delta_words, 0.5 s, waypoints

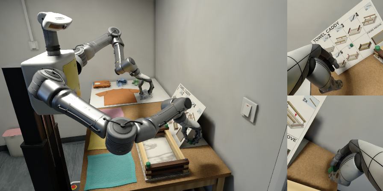R 229 620 857, 2 100 0, 100 -2 4, 14, tips 16 36 134, 25 65 135, 6 66 135, -11 60 131. L 4 519 1273, 0 100 -1, -98 0 -19, 32, tips 15 -26 134, 25 -75 136, 6 -74 136, -11 -76 132. Base. Camera 771, -1 39 92, 100 2 0

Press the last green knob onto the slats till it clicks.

R left 33 down 2 near 62 tipaway 0 close 14t500512497i499492498m500494498r500500500 L right 0 tipaway 0 close 1t500500500i500500500m500500500r500501500
